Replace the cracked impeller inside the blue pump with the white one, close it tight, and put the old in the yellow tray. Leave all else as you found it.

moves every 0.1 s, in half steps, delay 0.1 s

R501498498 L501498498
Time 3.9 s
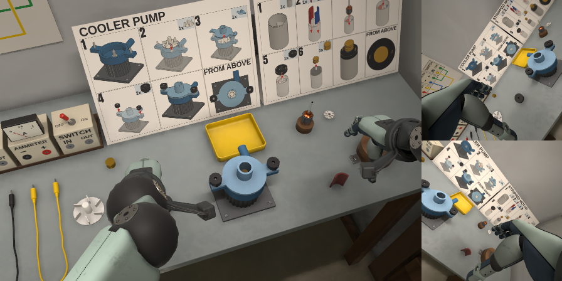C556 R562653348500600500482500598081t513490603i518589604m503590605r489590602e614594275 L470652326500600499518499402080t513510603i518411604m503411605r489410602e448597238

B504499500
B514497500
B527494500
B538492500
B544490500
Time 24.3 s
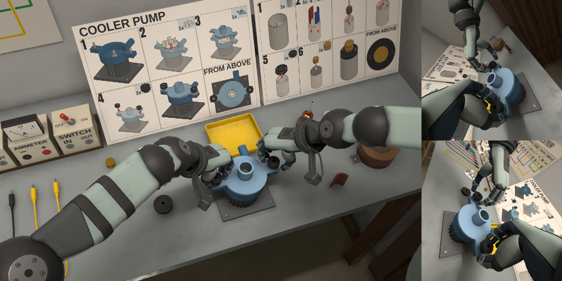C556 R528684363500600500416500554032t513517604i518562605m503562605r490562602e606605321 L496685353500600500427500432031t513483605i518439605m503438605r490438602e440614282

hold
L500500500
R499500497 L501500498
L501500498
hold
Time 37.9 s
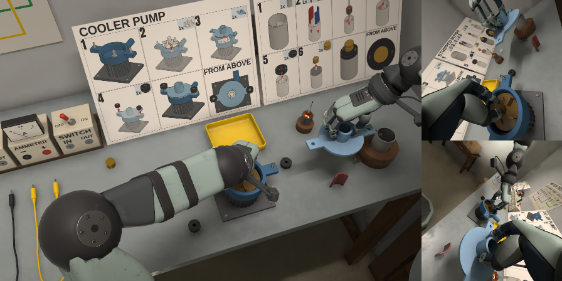C556 R564673374500600500400500492026t513519604i518557605m503558606r490551602e624608317 L512688358500600500464500407009t513473604i518453605m503450605r490457602e456609293

L499464497t501490497m501505498
L500458500
L500458519
L498464542
L495480570
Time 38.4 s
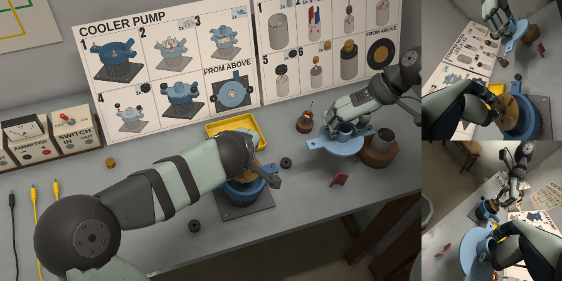C556 R564673374500600500400500492026t513519604i518557605m503558606r490551602e624608317 L512678361500600500464500407009t513473604i518453605m504450605r490457602e457605290

L492494595
L491502609e545538560
L491508611500500500500t500488496i500507498
L491524605t501486495i500508497m500506497
L491540592t501484495i499509497
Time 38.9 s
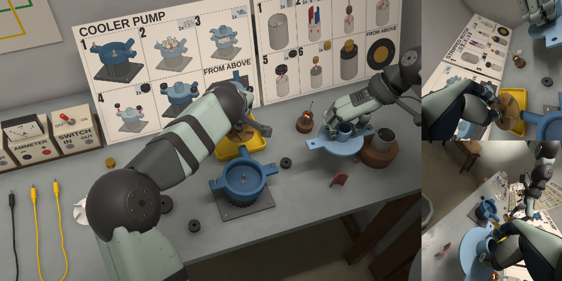C556 R564673374500600500400500492026t513519604i518557605m503558606r490551602e624608317 L510678387500600499464499407009t513473604i518452605m504450605r490457602e467611302

L493558561t501485495m500507497
Rt500519495m501490496 L495568532
L496560511i499510496
L497542501t500491497i500507498m500505498
L499522497
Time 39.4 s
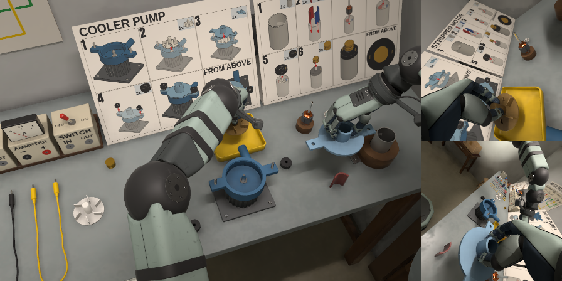C556 R564673374500600500400500492026t513518604i518557605m503558606r490551602e624608317 L509693399500600500464500407008t513472604i517453605m503450605r490457602e475624312

hold
Lt500490497
hold
L499500496
L501516492
L505534487
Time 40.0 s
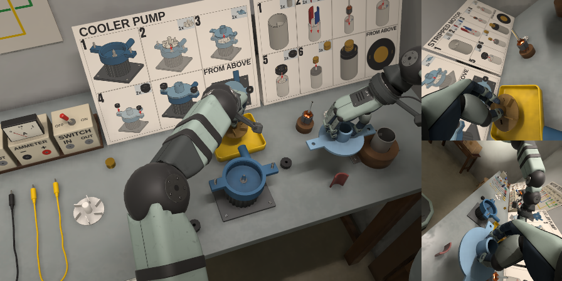C556 R564673374500600500400500492026t513518604i518557605m503558606r490551602e624608317 L509695399500600500464500407009t512473604i518453606m503450605r490457602e474625313

L505544487
L503540491
L502530494
L501520496
L501510498
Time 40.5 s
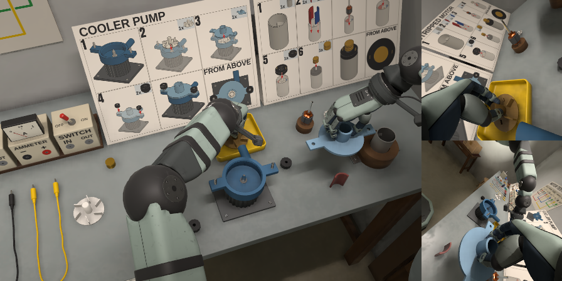C556 R564673374500600500400500492026t513518604i518557605m503558606r490551602e624608317 L510705397500600500464500407009t512473604i518453606m503450605r490457602e473629314

L499506497
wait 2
Lt501491498i499505498m501504498
L499500497t500497499i500502499m500501499
Lt500501500i500499500m500499500
Lr500499500
Lt500501500i500499500m500499500r500498500
Lt500501500i500499500m500499500
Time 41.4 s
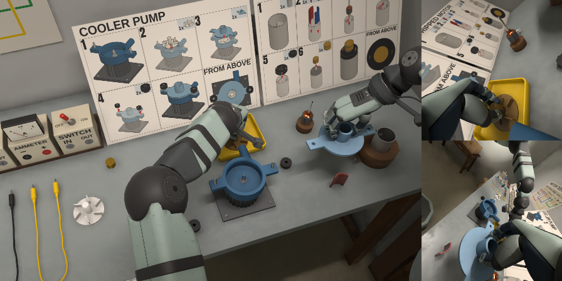C556 R564673374500600500400500492026t513518604i518557605m503558606r490551602e624608317 L510707397500600500464500407012t512475604i518452606m503449605r490457602e473630314

Lt500503500i500497500m500497500r500496500
L499494497t500507500i500492500m500493500r500491500
L499476496t501509500i500488500m500491500r500485500
L499452496t501506500r500486500
L499428497t501502500
L497414497500498500500e503468486
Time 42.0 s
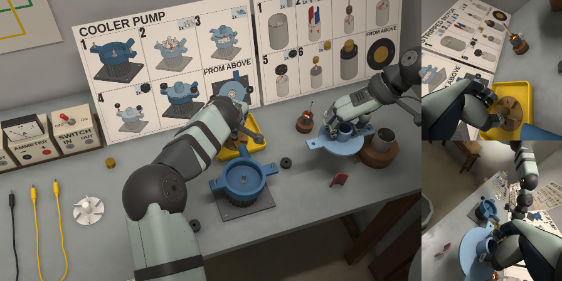C556 R564673374500600500400500492026t513518604i518557605m503558606r490551602e624608317 L510700397500600500464500407030t512483604i518440606m503440605r490441602e473627313

L487406489
L469408481
L442432467500498500500
L418462455
L404486447
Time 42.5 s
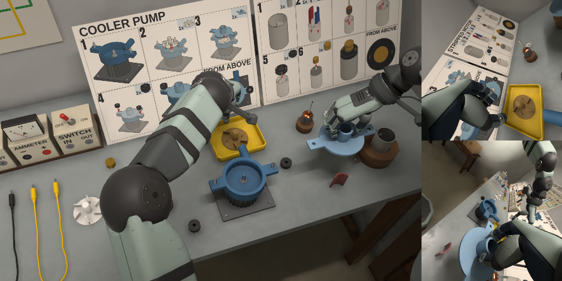C556 R565673374500600500400500492026t513518604i518557605m503558606r490551602e624608317 L502680392500600500466500406031t513483604i518439606m503439605r490439602e469616306

L402496447498498499500
L405500445
L405500445500498500500
L405498445e433510445
L403498445
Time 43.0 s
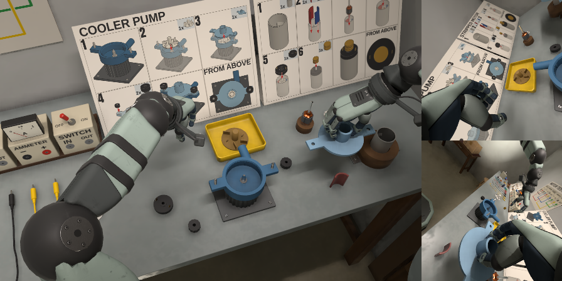C556 R564673374500600500400500492026t513518604i518557605m503558606r490551602e624608317 L477679379500600500467500406031t513483604i518439606m503439605r490439602e449613292

L405500445
L404500447498498499500
L407498446
L407498446500498500500
L407500446
